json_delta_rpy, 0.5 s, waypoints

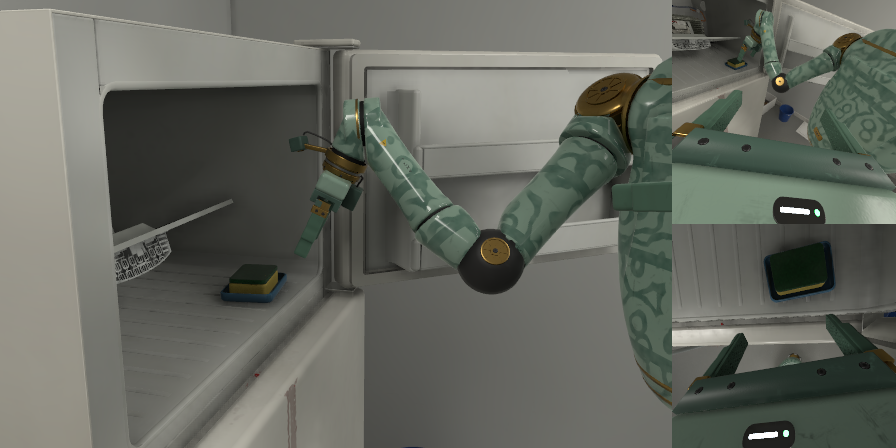R 421 -500 109, 34 -25 -90, -58 -81 1, 110. L 383 115 277, -28 -94 -19, -96 27 4, 110. Camera 880 424 365, -47 -85 -22, -88 48 0

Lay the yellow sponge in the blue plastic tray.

{"done": true}
